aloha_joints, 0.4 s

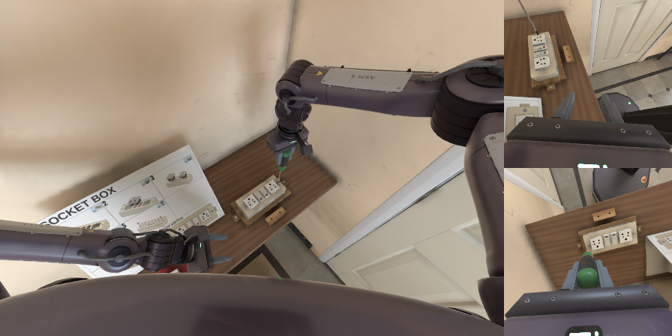R joints 93 13 -114 73 -69 10 -61, 544 -66 204, 0 0 -100, -53 85 0, 29. L joints 59 68 -126 125 3 -15 -141, 275 96 112, 25 -62 -74, -94 -34 -4, 49. Torso joints 927. Base. Head 4 57. Camera 126 7 775, 55 4 -84, 7 -100 0
[1.028, 1.180, -2.196, 2.188, 0.055, -0.266, -2.468, 0.45, 1.629, 0.231, -1.985, 1.272, -1.197, 0.169, -1.062, 0.26, 0.927, 0.000, 0.000, 0.000, 0.070, 0.987]

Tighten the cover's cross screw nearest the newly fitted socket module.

[1.022, 1.192, -2.179, 2.199, 0.040, -0.269, -2.469, 0.45, 1.585, 0.249, -1.905, 1.257, -1.256, 0.113, -0.169, 0.00, 0.922, 0.000, 0.000, 0.000, 0.069, 0.987]
